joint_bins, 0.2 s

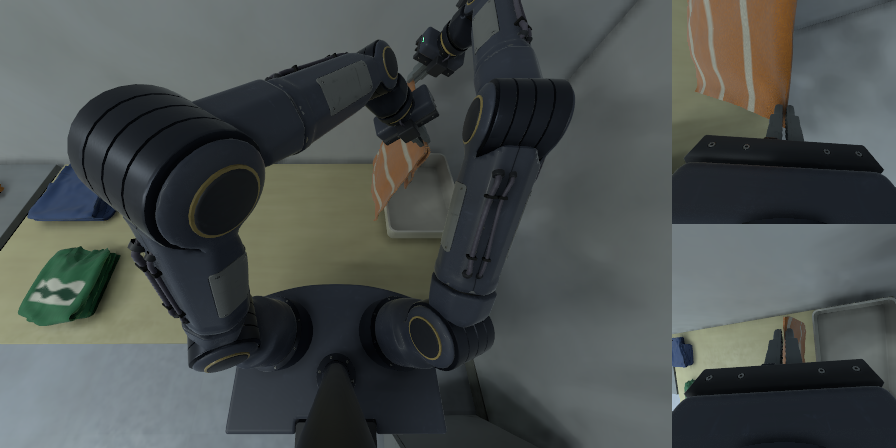R joints -16 44 -39 45 32 71 -9, 692 -216 451, 45 32 -83, -2 -93 -37, 4. L joints -65 38 -35 81 41 48 18, 450 -198 451, 19 -66 -73, -2 -74 67, 4. Torso joints 578. Base. Head 0 62. Camera 38 1 813, 47 0 -88, 0 -100 0

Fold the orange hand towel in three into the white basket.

127 128 128 129 128 128 128 9 128 127 128 129 128 128 128 9 128 129 88 128 128 128
